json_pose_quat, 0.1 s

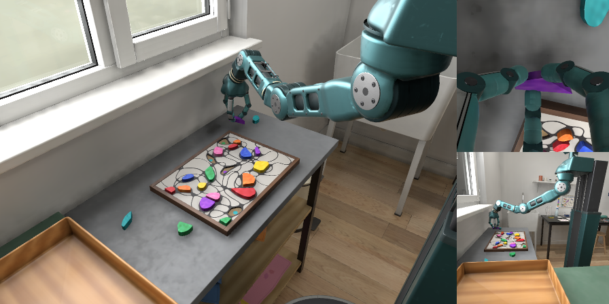R 628 -311 829, 0 0 -100, -97 24 0, 18, tips 0 -15 152, 16 9 152, -16 9 153. Base. Camera -17 576 1447, 49 -65 -58, -80 -60 -1
{"arm": {"position": [0.628, -0.311, 0.829], "rotation": [0.001, 0.617, -0.787, 0.000], "gripper": 0.018, "thumb": [0.000, -0.015, 0.152], "index": [0.016, 0.009, 0.152], "middle": [-0.016, 0.009, 0.153]}, "base": [0.000, 0.000, 0.000]}

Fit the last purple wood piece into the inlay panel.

{"arm": {"position": [0.617, -0.309, 0.839], "rotation": [0.001, 0.617, -0.787, -0.002], "gripper": 0.003, "thumb": [0.000, -0.014, 0.151], "index": [0.012, 0.007, 0.150], "middle": [-0.011, 0.006, 0.151]}}
